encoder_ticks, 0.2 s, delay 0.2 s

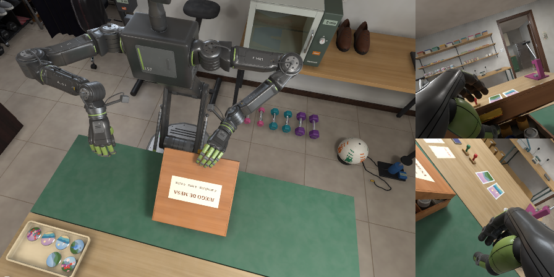R joints 100 36 -91 113 67 -71 61, 481 -53 1047, 0 0 -100, 93 37 0, 19, tips 15 30 124, 21 63 125, 4 63 125, -12 64 121, -27 66 110. L joints 74 97 -107 136 -54 -30 146, 420 277 1005, 62 -41 -66, -74 -3 -68, 54, tips 15 -12 124, 21 -81 125, 4 -81 125, -13 -82 121, -28 -84 109. Torso joints 428. Base. Camera 861 398 1864, -53 -12 -84, -24 97 1
3181,2457,1017,3338,2814,1237,2738,19,15,30,124,21,63,125,4,63,125,-12,64,121,-27,66,110,2891,3150,827,3593,1431,1712,3710,54,15,-12,124,21,-81,125,4,-81,125,-13,-82,121,-28,-84,109,428,0,0,2048

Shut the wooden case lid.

3181,2457,1017,3337,2814,1238,2737,19,15,30,124,21,63,125,4,64,125,-13,64,121,-28,65,110,2873,3111,663,3547,1145,1542,3872,54,15,-13,124,21,-81,125,4,-81,125,-13,-82,121,-28,-84,109,428,0,0,2048
